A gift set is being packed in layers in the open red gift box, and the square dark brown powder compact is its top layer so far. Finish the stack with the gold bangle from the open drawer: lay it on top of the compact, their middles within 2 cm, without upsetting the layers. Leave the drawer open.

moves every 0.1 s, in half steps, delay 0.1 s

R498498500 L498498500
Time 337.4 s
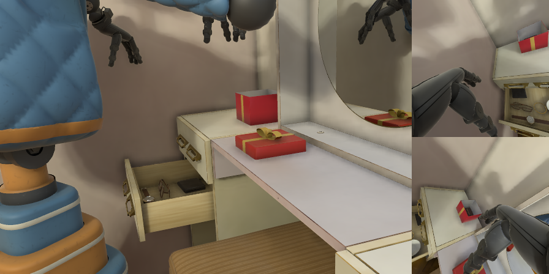C515 R511499509500600500561500579096t517487622i529606624m506607625r482607621e522486424 L431513574500600500439500420096t517513622i529394623m506393625r482393621e355513566

L523512495499492494500
L560534488494480485500
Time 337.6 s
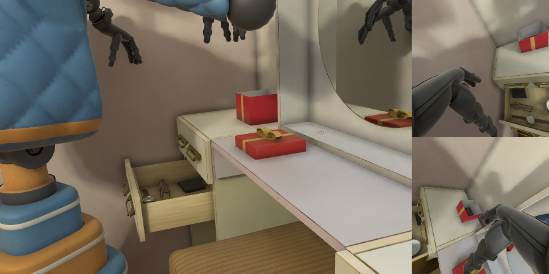C515 R511499509500600500561500579096t517487622i529606624m506607625r482607621e522486424 L431513574500600500440500420096t517513622i529394623m506393625r482393621e355513566

L559534486494480487500
L527516492499490494500
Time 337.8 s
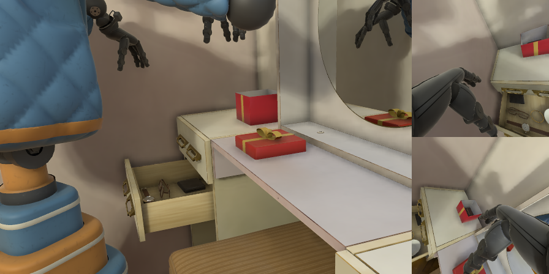C515 R511500509500600500561500579096t517487622i529606624m506607625r482607621e522486424 L439518573506600497447501415096t517513622i529394623m506393625r482393621e359516562

hold
hold
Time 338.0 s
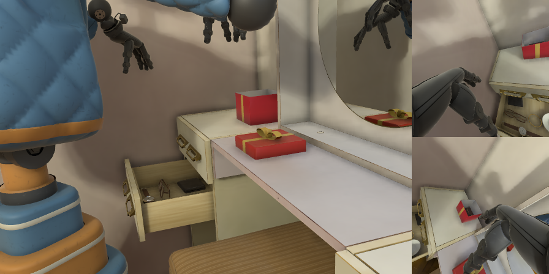C515 R512500509500600500561500579096t517487622i529606624m506607625r482607621e522486424 L441519572508600497449501414096t517513622i529394623m506393625r482393621e361517561

hold
hold
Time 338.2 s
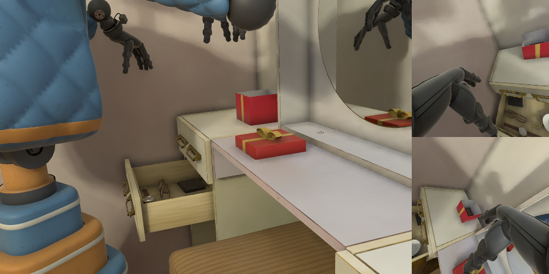C515 R511499509500600500561500579096t517487622i529606624m506607625r482607621e522486424 L441519572508600497449502414096t517513622i529394623m506393625r482393621e361517560

hold
L496496499
L496494499
hold
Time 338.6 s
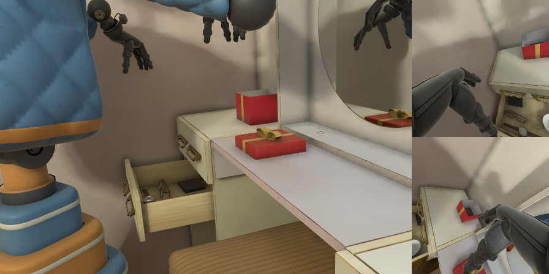C515 R511500509500600500561500579096t517487622i529606624m506607625r482607621e522486424 L441519572508600497449502414096t517513622i529394623m506393625r482393621e361517561

hold
L498498498
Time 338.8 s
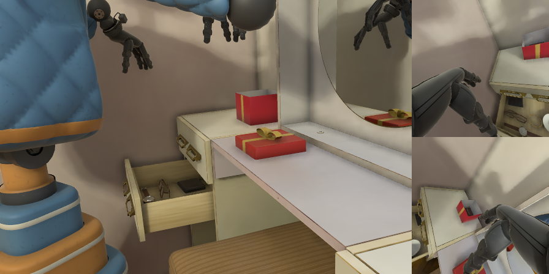C515 R511500509500600500561500579096t517487622i529606624m506607625r482607621e522486424 L441519572508600497449502414096t517513622i529394623m506393625r482393621e361517561

Le505506493
Le513516478
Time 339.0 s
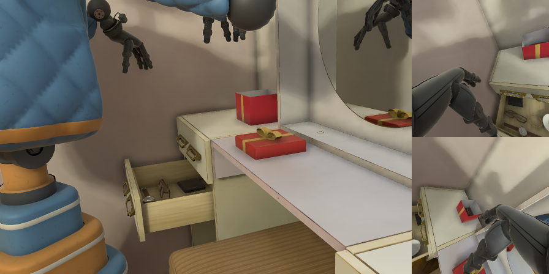C515 R511500509500600500561500579096t517487622i529606624m506607625r482607621e522486424 L441519572508600497449502414096t517513622i529394623m506393625r482393621e361517561

Le519522468
hold
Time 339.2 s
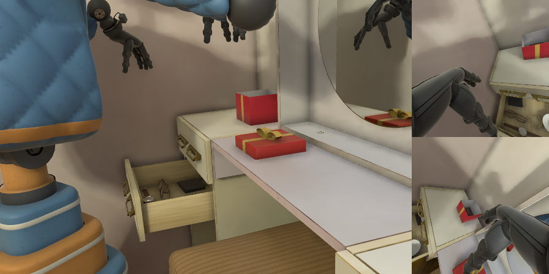C515 R511500509500600500561500579096t517487622i529606624m506607625r482607621e522486424 L441519572508600497449502414096t517513622i529394623m506393625r482393621e362519558

hold
hold
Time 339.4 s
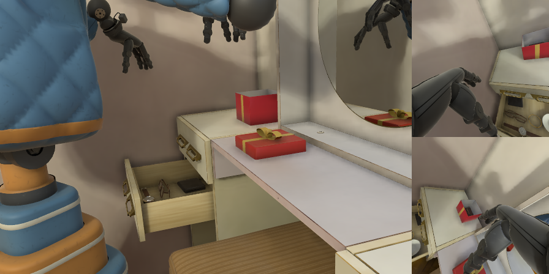C515 R511499509500600500561500579096t517487622i529606624m506607625r482607621e522486424 L441519572508600497449502414096t517513622i529394623m506393625r482393621e363520556

hold
Rr500499500
Rr502480501
Rr504448488
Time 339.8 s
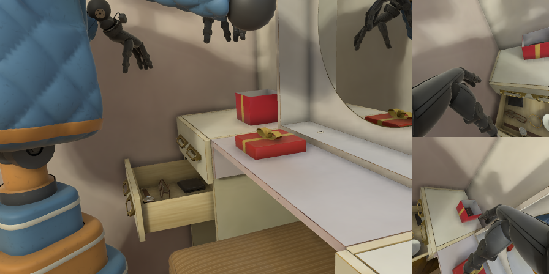C515 R511499509500600500561500579096t517487622i529606624m506607625r482606621e522486424 L441519572508600497449502414096t517513622i529394623m506393625r482393621e363520556

Rr505437458
Rr503457448
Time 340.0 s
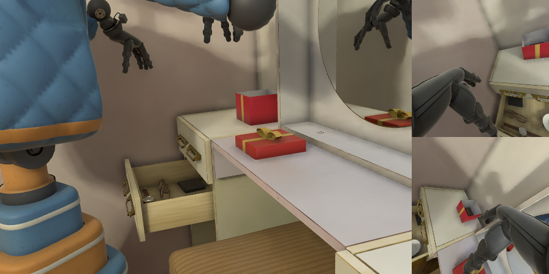C515 R511499509500600500561500579096t517487622i529606624m506607625r485569617e522486424 L441519572508600497449502414096t517513622i529394623m506393625r482393621e363520556

Rr501485460
Rr500499483
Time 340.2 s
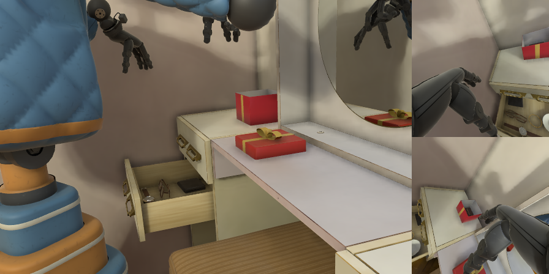C515 R511499509500600500561500579096t517487622i529606624m506607625r487540577e522486424 L441519572508600497449502414096t517513622i529394623m506393625r482393621e363520556

Rr500500494
L498500500
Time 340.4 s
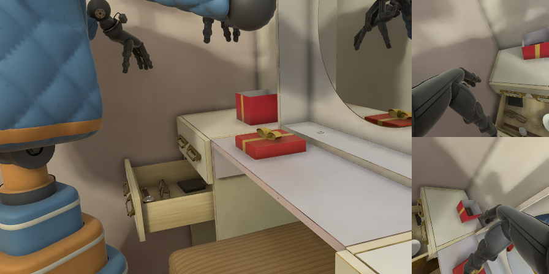C515 R511500509500600500561500579096t517487622i529606624m506607625r487540568e522486424 L441519572508600497449502414096t517513622i529394623m506393625r482393621e363520556

R498508500e507494495 L498510500498500500500e510520485
R498526500e513496492 L498526500e520546474
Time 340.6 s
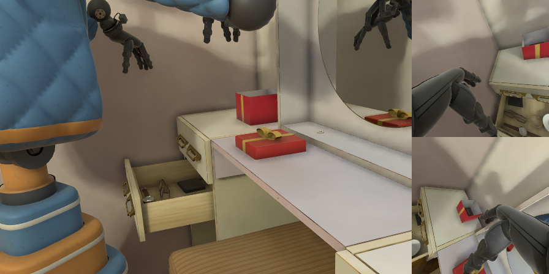C515 R511500509500600500561500579096t517487622i529606624m506607625r487540567e522486424 L441519572508600497449502414096t517513622i529394623m506393625r482393621e363520556

R498540500e515512492 L498540500e522560475
R498546500e513522496 L498548500e518564474
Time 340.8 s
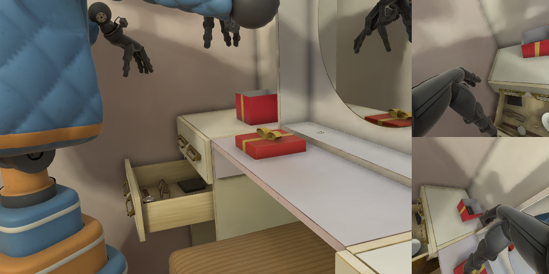C515 R511504509500600500561500579096t517487622i529606623m506607625r487540567e523485422 L441523572508600496449501414096t517513622i529394623m506393625r482393621e365525553

R498546500e511528495 L498548500e518562474
R498540498e510530499 L498540498e519558478
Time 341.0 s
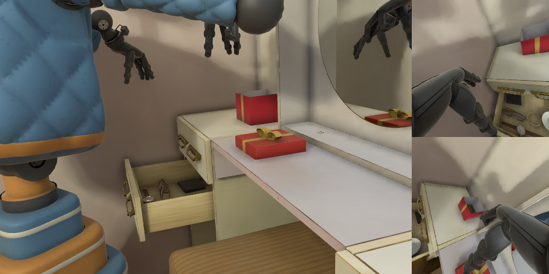C515 R512510510500600500561500579096t517487622i529606623m506607625r487540567e525488422 L441529572508600496449501414096t517513622i529394623m506393625r482393621e367533550

R496526497e512528504 L498526498e529550484
Re508514503 L496510499e527532484
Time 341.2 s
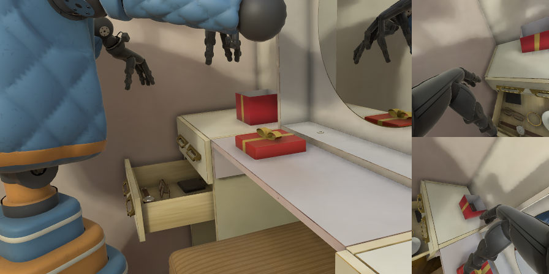C515 R512514509500600500561500579096t517487622i529606623m506607625r487540567e526491421 L441534572508600496449501414096t517513622i529394623m506393625r482393621e369539547

R496498497 L496498499e514510488
Le503498494
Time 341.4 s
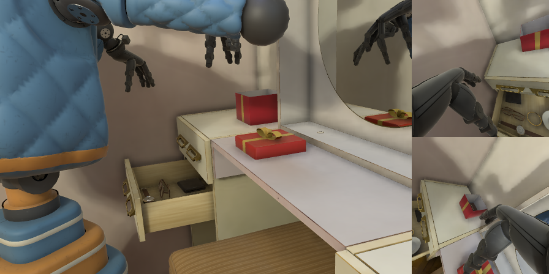C515 R512515509500600500561500579096t517487622i529606623m506607625r487540567e527493421 L441534572508600496449501414096t517513622i529394623m506393625r482393621e372544546

hold
hold
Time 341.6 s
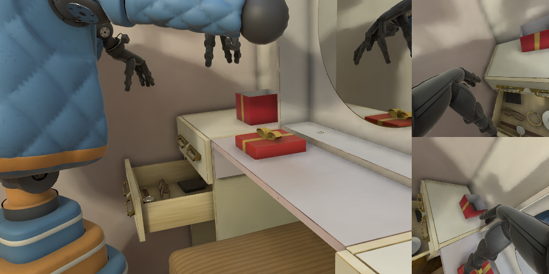C515 R511515509500600500561500579096t517487622i529606623m506607625r487540567e527492421 L441534572508600497449501414096t517513622i529394623m506393625r482393621e372543545

R487512506500502500500t500502501i500499501m500498500
R474528513500506500500t500507502i499493501m500493500
